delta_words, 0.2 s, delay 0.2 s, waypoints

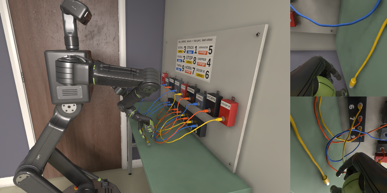R 27 455 762, 19 71 -68, 98 -8 19, 12, tips 15 28 124, 15 66 125, 6 43 74, -10 40 66, -21 39 60. L -110 452 1359, -10 70 71, -97 10 -23, 11, tips 16 -28 124, 15 -65 125, 6 -43 74, -10 -40 66, -21 -39 59. Base. Camera 497, 1 29 96, 100 -2 0

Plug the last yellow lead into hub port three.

R down 20 close 1t500500500i500500500m500500500r500501499l500500500 L right 1 down 21 near 1 tipaway 0 open 1t500500500i501501500m500500500r500500499l500500499 B500500500
